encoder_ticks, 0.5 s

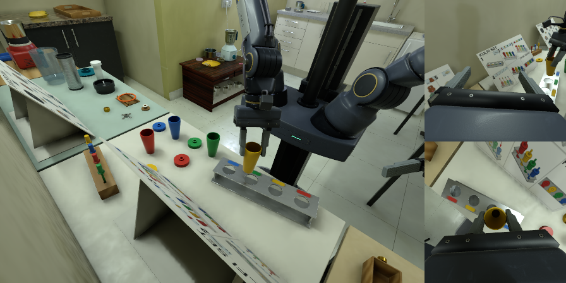R joints -22 37 12 109 -39 30 16, 442 33 958, 25 25 -93, 71 -70 0, 46. L joints 51 16 -2 120 83 76 8, 435 341 1078, 82 -57 -7, -56 -75 -35, 110. Torso joints 532. Base. Camera 830 218 1329, -58 -50 -64, -68 73 5
1799,2464,2181,3286,1606,2395,2227,46,2623,2230,2028,3408,2997,2909,2142,110,532,0,0,2048

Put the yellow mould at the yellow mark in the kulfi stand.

1696,2563,2196,3201,1600,2410,2260,36,2623,2229,2028,3409,2997,2909,2142,110,532,0,0,2048
